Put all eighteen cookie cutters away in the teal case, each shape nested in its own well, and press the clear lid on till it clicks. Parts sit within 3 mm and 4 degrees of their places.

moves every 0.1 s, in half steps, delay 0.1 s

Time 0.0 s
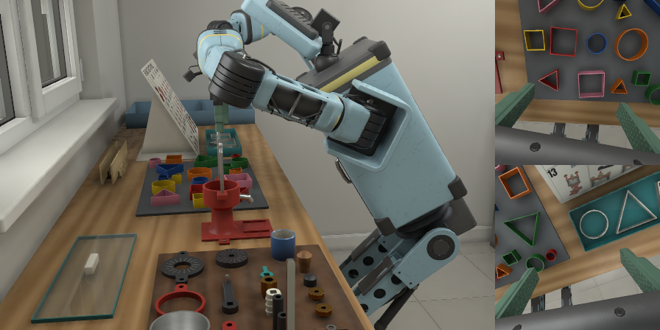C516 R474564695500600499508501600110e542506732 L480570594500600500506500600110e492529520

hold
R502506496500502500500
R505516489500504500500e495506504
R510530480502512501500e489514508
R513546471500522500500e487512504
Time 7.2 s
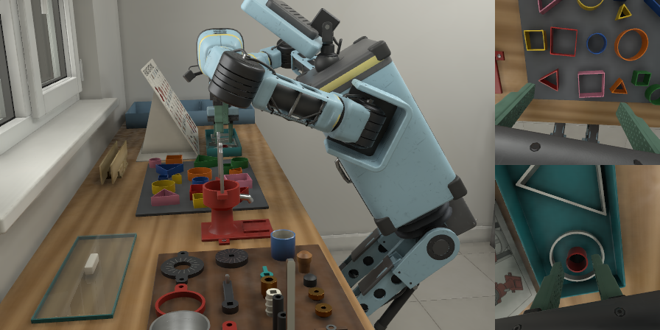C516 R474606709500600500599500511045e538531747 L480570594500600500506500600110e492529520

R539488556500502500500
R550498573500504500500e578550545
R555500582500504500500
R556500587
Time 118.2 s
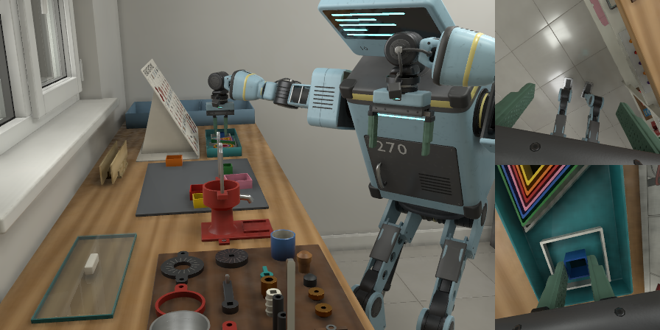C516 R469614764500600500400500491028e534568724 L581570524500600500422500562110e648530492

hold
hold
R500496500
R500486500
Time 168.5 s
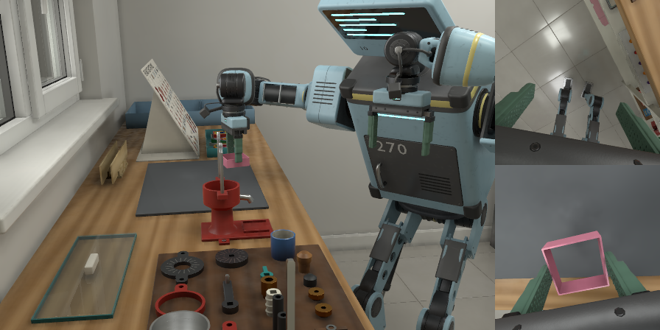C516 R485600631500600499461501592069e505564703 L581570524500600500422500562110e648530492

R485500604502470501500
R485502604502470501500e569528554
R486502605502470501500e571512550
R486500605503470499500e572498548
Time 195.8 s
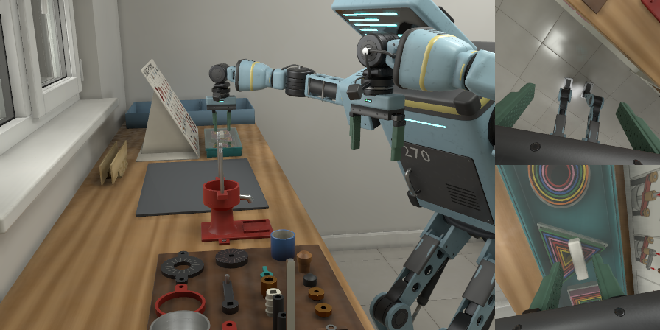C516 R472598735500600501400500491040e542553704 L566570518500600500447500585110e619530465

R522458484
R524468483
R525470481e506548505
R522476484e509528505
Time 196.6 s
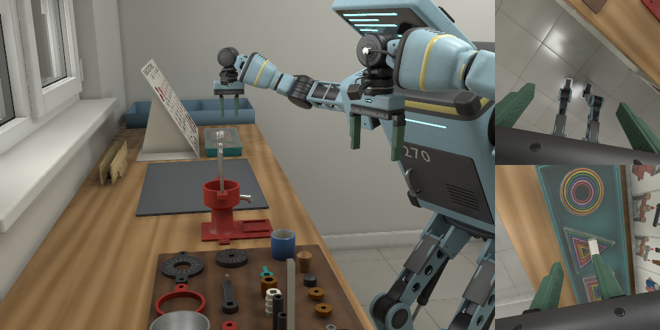C516 R480588729500600501400500491040e548563708 L566570518500600500447500585110e619530465

R509492491e512492508 Le500500500
R509492491e510492507 Le499500502
R506490492e510490507
R508492493e511490505 Le502496501
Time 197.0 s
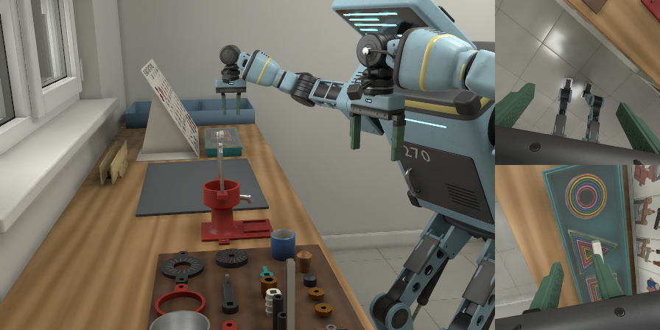C516 R482586727499600501400499491040e550562710 L566570518500600500447500585110e619530465

R509492491e512490506 Le502498501
R511492492e509494505
R512488490e511488505 Le500500500
R513486489e514486507
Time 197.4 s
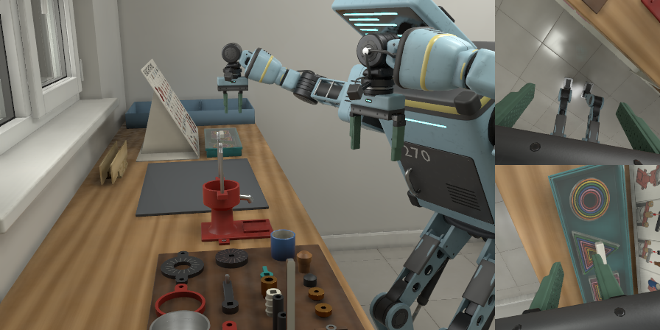C516 R484584726499600501400499491040e553560711 L566570518500600500447500585110e619529465

R511488492e512490504
R506494496e505494503
Re499500502
hold
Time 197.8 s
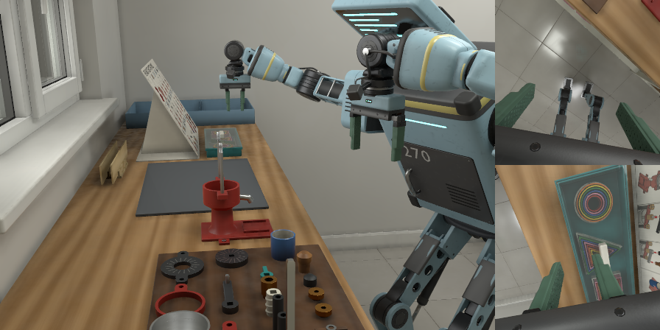C516 R485582725499600501400499491040e555558712 L566570518500600500447500585110e619530465

hold
hold
hold
hold
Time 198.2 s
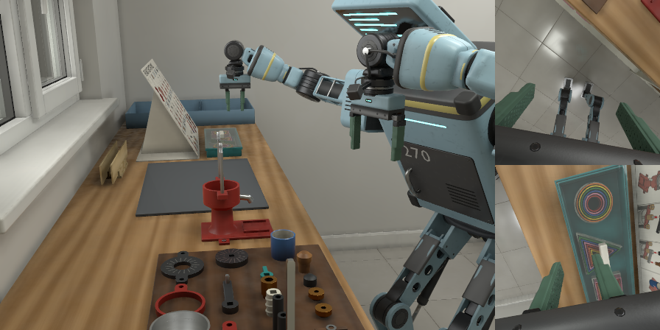C516 R485582725499600501400500491040e555559712 L566570518500600500447500585110e619530465

hold
hold
hold
hold
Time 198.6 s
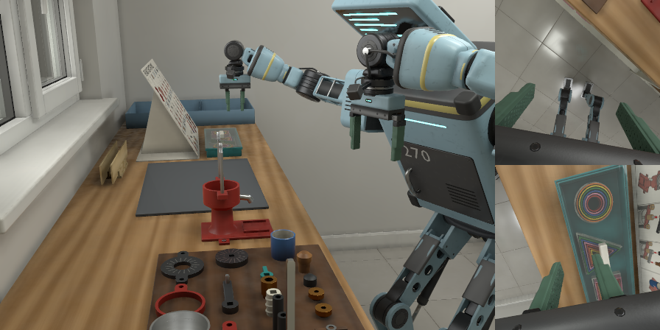C516 R485582725499600501400500491040e555559712 L566570518500600500447500585110e619530465

done
